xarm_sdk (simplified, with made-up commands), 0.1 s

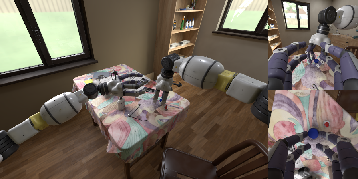R 925 -70 54, 16 9 -98, -98 13 -15, 40, tips 30 -32 234, 29 34 234, -29 23 232, -29 -23 231. L 871 67 227, 47 -88 0, -88 -47 0, 56, tips 29 41 235, 29 -41 235, -29 -41 235, -29 41 235. Camera 159 13 661, 81 12 -57, 15 -99 0
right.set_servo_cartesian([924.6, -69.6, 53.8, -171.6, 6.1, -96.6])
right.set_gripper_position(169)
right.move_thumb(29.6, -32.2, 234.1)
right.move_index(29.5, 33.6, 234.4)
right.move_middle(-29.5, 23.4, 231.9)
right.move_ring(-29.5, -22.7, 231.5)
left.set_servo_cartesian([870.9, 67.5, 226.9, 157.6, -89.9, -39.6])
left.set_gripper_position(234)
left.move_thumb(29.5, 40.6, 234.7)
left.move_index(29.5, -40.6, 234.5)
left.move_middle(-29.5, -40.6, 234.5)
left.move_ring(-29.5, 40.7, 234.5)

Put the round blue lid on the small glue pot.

right.set_servo_cartesian([924.7, -70.6, 48.8, -171.6, 6.1, -96.6])
right.set_gripper_position(107)
right.move_thumb(29.6, -25.0, 232.0)
right.move_index(29.5, 23.1, 231.5)
right.move_middle(-29.5, 23.6, 231.8)
right.move_ring(-29.5, -22.8, 231.4)
left.set_servo_cartesian([871.0, 67.5, 226.9, 155.8, -89.9, -37.8])
left.move_thumb(29.5, 40.7, 234.8)
left.move_index(29.5, -40.8, 235.1)
left.move_middle(-29.5, -40.8, 235.1)
left.move_ring(-29.5, 40.8, 235.1)
